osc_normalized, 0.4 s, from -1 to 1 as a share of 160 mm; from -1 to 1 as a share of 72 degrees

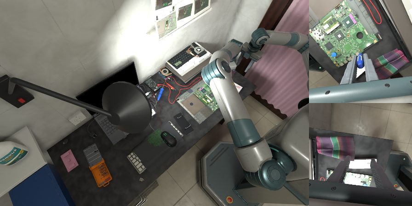R 497 -347 147, 0 0 -100, -100 1 0, 60. L 554 -213 120, 0 0 -100, 88 -47 0, 19. Base. Camera 252 577 1131, 39 -27 -88, -65 -76 -5

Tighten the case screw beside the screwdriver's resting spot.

[0.000, 0.000, 0.000, 0.000, 0.000, 0.000, 0.06, 0.000, -0.006, -0.002, 0.000, 0.000, 0.000, 1.00, 0.000, 0.000, 0.000]
